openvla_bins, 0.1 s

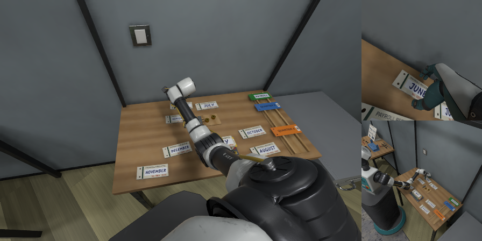R 4 -113 885, -1 63 78, -6 -78 63, 64, tips 15 7 125, 24 86 126, 6 86 126, -10 40 66, -21 39 59. Base. Head -34 49. Camera 659, 1 -63 -78

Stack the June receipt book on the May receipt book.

128 129 128 128 128 128 170 128 128 128 128 128 128 128 128 128 128 128 128 128 128 128 128 128 128 128 128
